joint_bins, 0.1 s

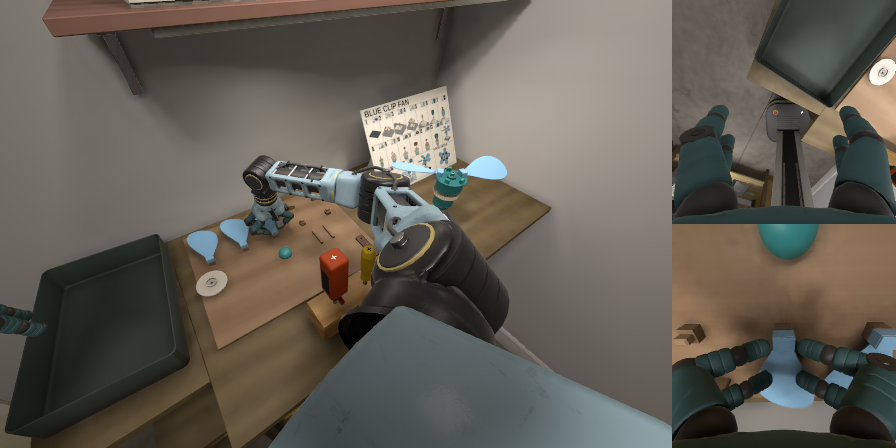R joints 42 58 -46 72 63 -77 -55, 529 -475 825, 14 -8 -99, 49 87 0, 23, tips 19 -19 109, 19 19 109, -19 19 109, -19 -19 109. L joints 106 18 -92 77 -76 96 -31, 510 46 1078, 0 0 -100, 0 -100 0, 112, tips 19 66 131, 19 -66 131, -19 -66 131, -19 66 131. Torso joints 702. Base. Head -62 45. Camera 92 -74 1404, 33 -62 -71, -88 -47 0

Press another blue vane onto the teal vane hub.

128 128 128 129 128 128 128 32 128 130 128 128 126 128 128 126 128 128 130 128 128 128 128 128 128 128 128 255 128 128 128 128 128 128 128 128 128 128 128 128 128 128 128 128 128 128
